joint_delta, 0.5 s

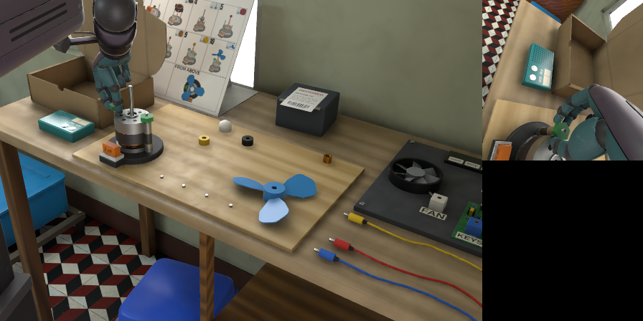R joints 11 73 10 104 -29 -22 -26, 486 40 105, -2 -18 -98, 72 68 -14, 19, tips 14 29 124, 24 61 125, 6 65 125, -10 40 64, -21 39 57. Torso joints 933. Base. Camera -455 -411 583, 84 16 -51, 20 -98 3

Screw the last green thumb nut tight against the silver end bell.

R384492434521778437567483t506534485i497486495m500482492r500500495l500501495 B500500500
